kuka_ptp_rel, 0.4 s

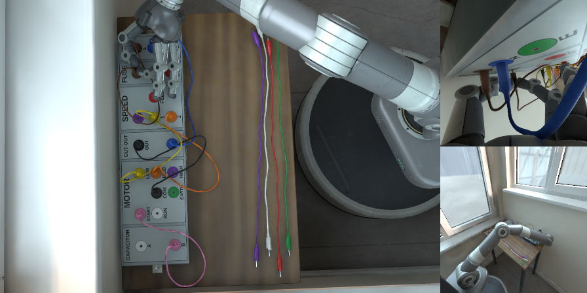R joints 33 46 -31 77 52 102 136, 664 -388 65, 74 46 -50, -40 89 22, 2, tips 0 -11 156, 30 99 174, 0 14 164, -30 99 174. Torso joints 506. Base. Camera 614 12 1373, -4 -11 -99, -90 43 -1

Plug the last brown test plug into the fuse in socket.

GRIP(13.9)
SET_thumb({thumb_x 0.0, thumb_y -13.4, thumb_z 4.9})
SET_index({index_x 0.0, index_y 14.0, index_z -10.7})
SET_middle({middle_x 0.0, middle_y 19.5, middle_z 8.9})
SET_ring({ring_x 0.0, ring_y 16.6, ring_z -12.3})
